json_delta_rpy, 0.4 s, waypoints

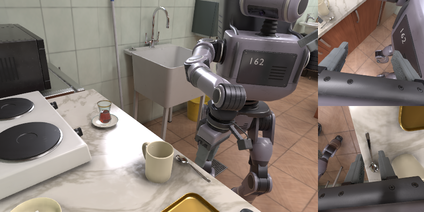R 606 -287 71, -9 -11 -99, 74 -68 1, 33. L 288 55 352, -8 -73 -67, -98 19 -9, 94. Camera 1134 -409 503, -88 -3 -46, -7 100 7

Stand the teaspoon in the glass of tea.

{"right": {"position": {"x": -4.9, "y": -2.7, "z": -47.2}, "rotation": {"roll": 0.0, "pitch": 0.0, "yaw": -0.6}, "grip": 0.28}, "left": {"position": {"x": 0.1, "y": -0.1, "z": 0.0}}}
